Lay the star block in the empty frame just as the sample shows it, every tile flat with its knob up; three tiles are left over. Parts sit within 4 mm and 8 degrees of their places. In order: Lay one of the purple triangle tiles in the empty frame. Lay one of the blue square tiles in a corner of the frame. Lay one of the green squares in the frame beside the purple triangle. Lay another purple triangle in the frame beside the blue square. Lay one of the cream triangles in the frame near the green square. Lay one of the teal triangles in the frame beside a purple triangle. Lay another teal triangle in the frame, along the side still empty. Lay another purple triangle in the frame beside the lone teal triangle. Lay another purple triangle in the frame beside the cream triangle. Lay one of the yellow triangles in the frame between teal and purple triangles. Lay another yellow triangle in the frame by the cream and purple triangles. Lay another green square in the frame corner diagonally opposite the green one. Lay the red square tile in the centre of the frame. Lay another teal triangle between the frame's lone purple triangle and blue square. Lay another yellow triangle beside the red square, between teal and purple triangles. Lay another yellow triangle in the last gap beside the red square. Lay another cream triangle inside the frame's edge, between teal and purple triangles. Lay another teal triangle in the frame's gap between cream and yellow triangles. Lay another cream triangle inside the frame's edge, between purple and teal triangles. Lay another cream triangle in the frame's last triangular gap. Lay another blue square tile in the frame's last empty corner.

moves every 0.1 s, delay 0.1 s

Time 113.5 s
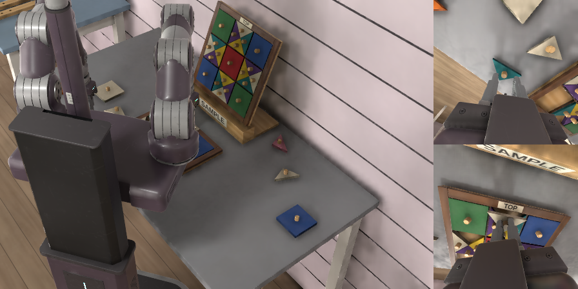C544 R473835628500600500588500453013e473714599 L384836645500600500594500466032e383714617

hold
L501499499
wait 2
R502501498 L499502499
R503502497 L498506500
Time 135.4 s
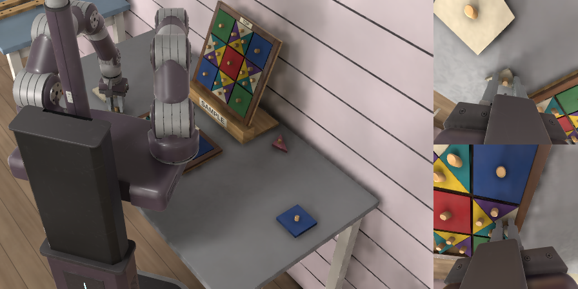C544 R469841586500600500587500450013e469714593 L410843657500600500598500481031e400725621

R500500499500500500519
hold
hold
hold
R500497499
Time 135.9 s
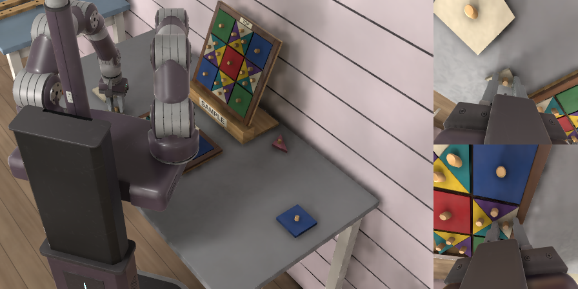C544 R469841586500600500587500450032e469714593 L410843656500600500598500481031e400725621

R500491499
R500486499
R500484499
R500486499
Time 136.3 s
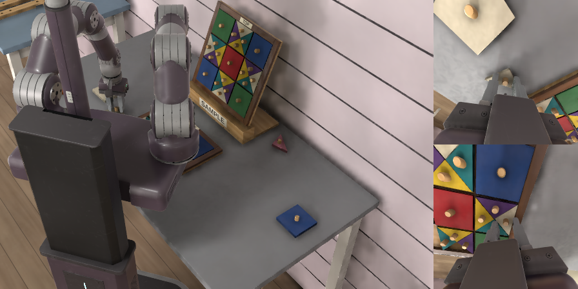C544 R469837586500600500587500450032e469710592 L410843656500600500598500481031e400725621

hold
hold
hold
hold
R500499499 L500499499500499500468
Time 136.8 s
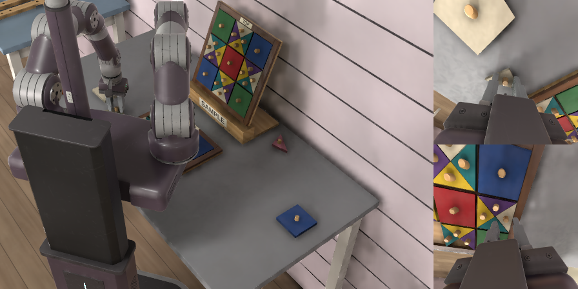C544 R469834586500600500587500450032e469707590 L410843657500600500598500481031e400725621

hold
hold
hold
R500498499 L500496499
